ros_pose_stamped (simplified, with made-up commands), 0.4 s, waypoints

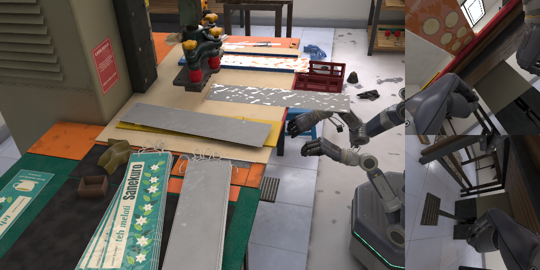R 550 -117 492, 56 -23 -80, 55 82 15, 0, tips 15 41 124, 21 51 125, 4 50 125, -13 51 122, -27 53 109. L 484 78 562, 88 5 -47, -47 9 -88, 0, tips 15 -40 124, 21 -52 126, 4 -52 125, -12 -52 122, -28 -54 109. Base. Camera 422 1336 1580, 29 -75 -59, -95 -30 -9
right_pose: {position: {x: 0.5504, y: -0.1169, z: 0.4916}, orientation: {x: 0.299, y: 0.900, z: -0.022, w: 0.318}}
right_gripper: {position: 0.0000}
right_thumb: {thumb_x: 0.0148, thumb_y: 0.0409, thumb_z: 0.1240}
right_index: {index_x: 0.0211, index_y: 0.0511, index_z: 0.1254}
right_middle: {middle_x: 0.0042, middle_y: 0.0498, middle_z: 0.1246}
right_ring: {ring_x: -0.0129, ring_y: 0.0510, ring_z: 0.1216}
right_little: {little_x: -0.0271, little_y: 0.0527, little_z: 0.1094}
left_pose: {position: {x: 0.4837, y: 0.0782, z: 0.5620}, orientation: {x: -0.588, y: 0.622, z: -0.334, w: 0.395}}
left_gripper: {position: 0.0000}
left_thumb: {thumb_x: 0.0148, thumb_y: -0.0397, thumb_z: 0.1242}
left_index: {index_x: 0.0211, index_y: -0.0517, index_z: 0.1260}
left_middle: {middle_x: 0.0039, middle_y: -0.0518, middle_z: 0.1251}
left_ring: {ring_x: -0.0125, ring_y: -0.0515, ring_z: 0.1218}
left_little: {little_x: -0.0278, little_y: -0.0535, little_z: 0.1092}
base: {forward: 0.0000, left: 0.0000, turn_left: 0.000}

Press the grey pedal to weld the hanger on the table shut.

right_pose: {position: {x: 0.5820, y: -0.0789, z: 0.4353}, orientation: {x: 0.400, y: 0.906, z: 0.021, w: 0.135}}
right_thumb: {thumb_x: 0.0158, thumb_y: 0.0445, thumb_z: 0.1225}
right_index: {index_x: 0.0207, index_y: 0.0481, index_z: 0.1244}
right_middle: {middle_x: 0.0043, middle_y: 0.0486, middle_z: 0.1243}
right_ring: {ring_x: -0.0128, ring_y: 0.0518, ring_z: 0.1215}
right_little: {little_x: -0.0270, little_y: 0.0527, little_z: 0.1094}
left_pose: {position: {x: 0.5364, y: 0.0647, z: 0.4537}, orientation: {x: -0.582, y: 0.742, z: -0.221, w: 0.248}}
left_thumb: {thumb_x: 0.0159, thumb_y: -0.0501, thumb_z: 0.1214}
left_index: {index_x: 0.0201, index_y: -0.0455, index_z: 0.1240}
left_middle: {middle_x: 0.0038, middle_y: -0.0488, middle_z: 0.1241}
left_ring: {ring_x: -0.0124, ring_y: -0.0514, ring_z: 0.1217}
left_little: {little_x: -0.0277, little_y: -0.0534, little_z: 0.1092}
base: {forward: 0.0002, left: 0.0000, turn_left: 0.000}
